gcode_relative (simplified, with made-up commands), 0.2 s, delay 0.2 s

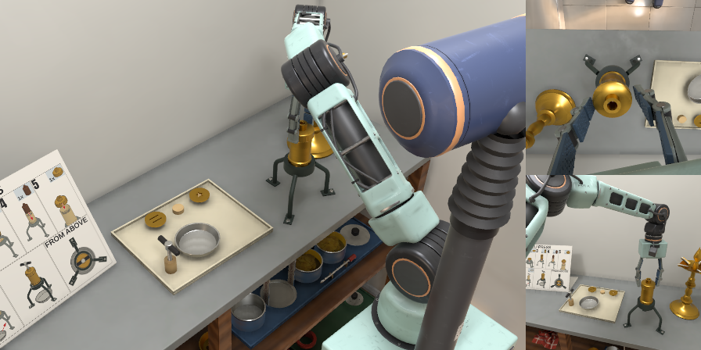R 564 -246 232, 0 0 -100, -32 95 0, 69. Base. Camera -318 709 1145, 56 -53 -64, -67 -74 2

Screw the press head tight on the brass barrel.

G91 G1 X-0.5 Y0.2 Z-0.3 A-0.1 B0.1 C24.1 S69.4
